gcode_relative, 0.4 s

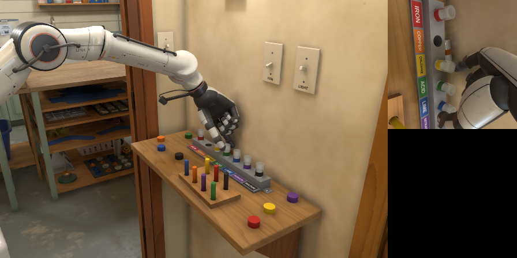R 849 -86 84, -2 -64 -77, 86 38 -33, 58, tips 22 31 177, 31 157 173, 9 62 105, -14 57 94, -30 55 85. Camera 161 -786 528, 58 73 -37, 78 -62 -1

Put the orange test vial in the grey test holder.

G91 G1 X-0.1 Y0.1 Z-10.4 A0.0 B0.0 C0.0 S60.7
M100 (index) -0.7 5.1 -2.5
